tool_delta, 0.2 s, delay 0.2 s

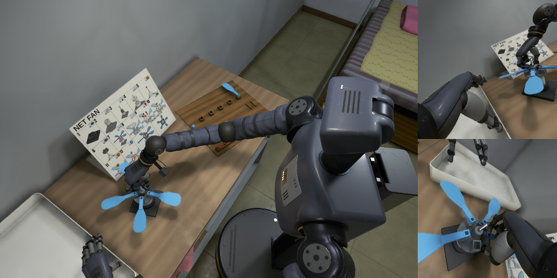R -236 984 436, 0 100 -5, -84 -2 -54, 1, tips 18 37 105, 20 61 107, 6 45 63, -10 43 56, -22 42 51. L -292 937 182, -10 82 56, 60 50 -62, 96, tips 15 12 123, 21 -106 124, 4 -106 125, -13 -107 122, -28 -104 102. Base. Camera 1088, 4 82 57, 100 -5 0

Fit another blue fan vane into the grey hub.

R500500503500500500504t500497500i500503500m500499501r500500500l500500500 L500500500 B500500500
